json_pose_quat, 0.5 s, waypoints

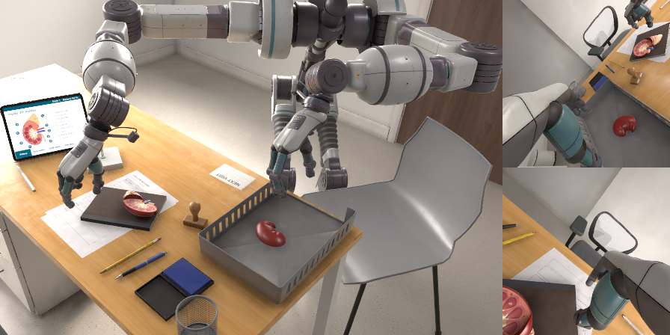R 672 -743 57, -8 -8 -99, 73 -68 0, 38, tips 22 16 153, 22 96 155, 9 54 92. L 784 -199 191, 18 15 -97, -64 77 0, 94, tips 21 -1 154, 30 -115 155, 6 -116 155. Camera 1659 -387 839, -82 8 -57, 6 100 4
{"right": {"position": [0.672, -0.743, 0.057], "rotation": [0.022, 0.916, 0.398, -0.054], "gripper": 0.038, "thumb": [0.022, 0.016, 0.153], "index": [0.022, 0.096, 0.155], "middle": [0.009, 0.054, 0.092]}, "left": {"position": [0.784, -0.199, 0.191], "rotation": [0.114, -0.340, 0.933, 0.040], "gripper": 0.094, "thumb": [0.021, -0.001, 0.154], "index": [0.030, -0.115, 0.155], "middle": [0.006, -0.116, 0.155]}}

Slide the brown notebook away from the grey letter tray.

{"right": {"position": [0.662, -0.688, 0.053], "rotation": [0.004, 0.822, 0.570, -0.011], "gripper": 0.040, "index": [0.021, 0.099, 0.155]}, "left": {"position": [0.784, -0.199, 0.190], "middle": [0.006, -0.115, 0.155]}}
